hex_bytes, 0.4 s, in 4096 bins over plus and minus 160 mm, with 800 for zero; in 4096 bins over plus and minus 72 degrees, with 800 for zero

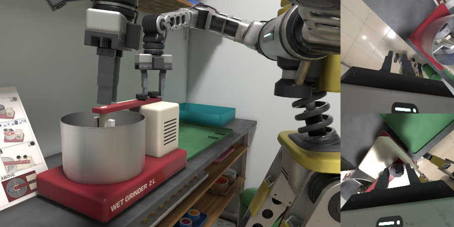R -52 104 849, 0 100 0, 90 0 44, 45. L -99 58 421, -10 100 0, 3 0 100, 25. Base. Camera 348, 0 20 98, 100 -3 0

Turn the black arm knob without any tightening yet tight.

8078017FA7FE80173796D800800800800800800C64800800800
